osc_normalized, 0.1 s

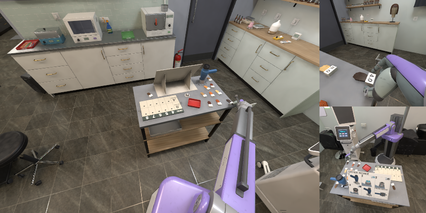R 924 -181 14, 44 42 -79, 69 -73 -1, 24, tips 16 18 122, 16 77 123, 7 36 87, -9 31 78, -18 32 70. Base. Head 20 50. Camera 29 197 818, 60 22 -77, 34 -94 0

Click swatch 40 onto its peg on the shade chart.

[0.001, -0.001, 0.009, -0.004, -0.008, -0.007, 0.49, 0.000, 0.000, 0.000, 0.000, 0.000, 0.000, 0.000, 0.000, 0.000, 0.000, 0.000, 0.000, 0.000, 0.000, 0.000, 0.000, 0.000, 0.000, 0.000, 0.000]
